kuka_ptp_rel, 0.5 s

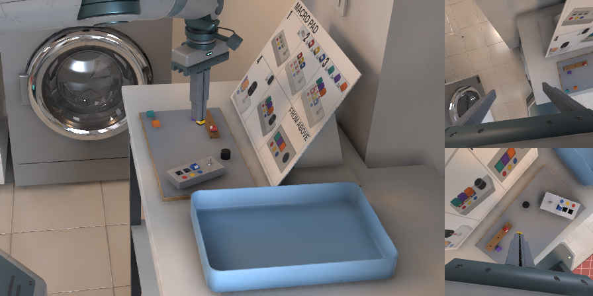R joints 105 15 -117 84 -72 69 111, 667 -59 78, 1 0 -100, -75 -66 0, 2. L joints 103 41 -90 79 98 -100 39, 690 312 230, 0 0 -100, 0 -100 0, 128. Torso joints 637. Camera 539 -1495 868, 11 85 -52, 99 -10 5

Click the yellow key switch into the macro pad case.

R: PTP_REL {A1 0.43, A2 14.12, A3 0.85, A4 10.26, A5 -5.19, A6 1.44, A7 -48.62}
R: GRIP(0.5)
L: PTP_REL {A1 0.00, A2 -0.01, A3 0.00, A4 -0.05, A5 0.00, A6 -0.01, A7 -0.04}
